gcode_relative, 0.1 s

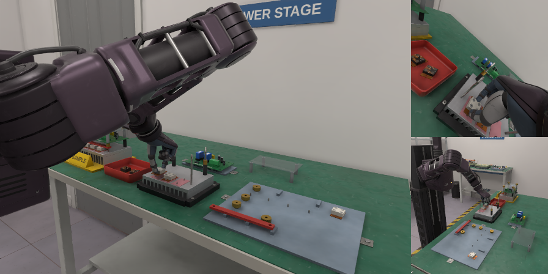R 435 14 65, 0 4 -100, 100 1 0, 9, tips 14 25 104, 14 55 105, 5 38 53, -9 36 47, -18 35 42. Base. Camera -59 -476 324, 80 55 -24, 57 -82 2

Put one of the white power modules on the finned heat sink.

G91 G1 X0.2 Y0.9 Z-0.9 A0.0 B0.0 C0.0 S0.0
